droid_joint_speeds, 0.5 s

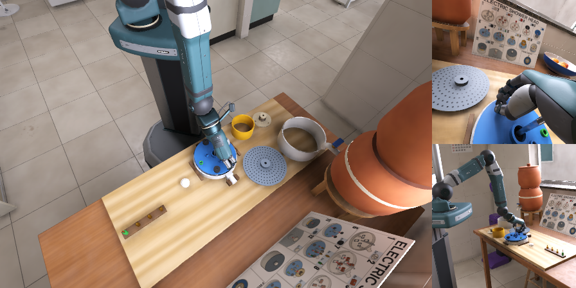R joints -48 56 118 -36 32, 380 406 74, -13 33 -93, 92 39 1, 14, tips 14 32 124, 24 57 123, 7 65 125. Torso joints 728. Base. Camera 732 419 748, -51 -10 -86, -23 97 2

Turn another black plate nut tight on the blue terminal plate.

[0.00, 0.00, 0.00, 0.00, 0.00, 0.64, -0.006, -0.052, 0.011, 0.005, 0.035, 0.007, 0.001, 0.034, 0.008, 0.000, 0.000, 0.000, 0.000]
